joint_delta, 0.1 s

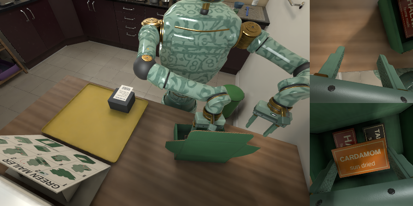R joints 101 5 -101 84 105 -93 108, 534 28 107, 25 -1 -97, 0 -100 1, 87. L joints 80 53 -63 110 115 -114 57, 511 244 160, 18 -11 -98, -55 -84 -1, 60. Torso joints 279. Base. Camera 850 -180 702, -64 -3 -77, -7 100 2

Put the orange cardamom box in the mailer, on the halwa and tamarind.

R445492482474432542484490 L500500500501501500501500 B500500500
